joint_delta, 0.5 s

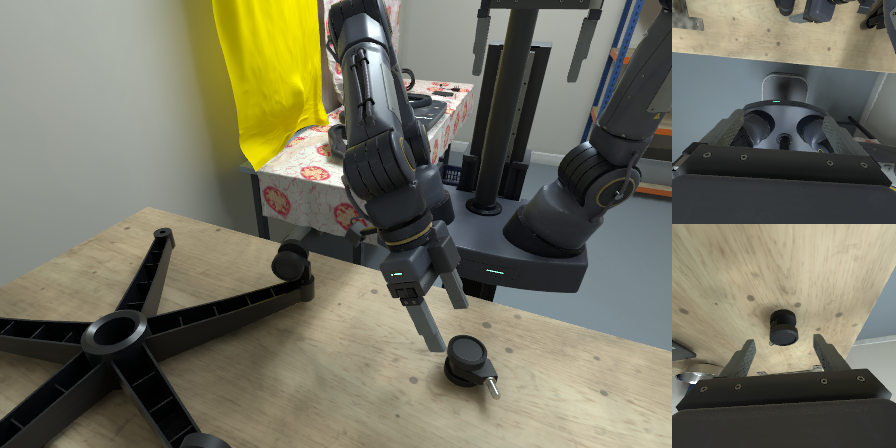R joints -18 39 0 83 10 52 109, 532 13 83, 7 50 -86, -99 13 0, 80. L joints -57 16 -7 67 -12 113 47, 308 31 361, 0 0 -100, 0 -100 0, 110. Torso joints 482. Camera 933 47 463, -77 -38 -52, -43 90 -1

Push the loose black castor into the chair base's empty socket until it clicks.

R494558502505507436494500
